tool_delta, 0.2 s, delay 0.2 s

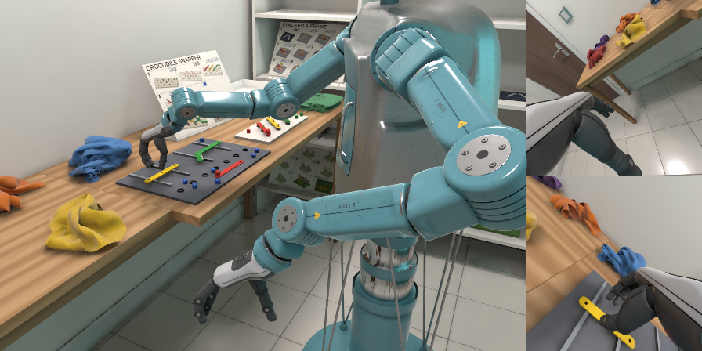R -318 511 1224, -4 100 2, -88 -4 47, 27, tips 15 26 125, 24 68 126, 7 68 125. L -46 542 619, 0 100 0, 100 0 -7, 96, tips 15 12 123, 21 -106 124, 4 -106 125. Base. Camera 569, 0 41 91, 100 0 0

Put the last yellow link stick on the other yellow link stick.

R500499525504500500501t500500500i500500500m500500500 L500500500 B500500500
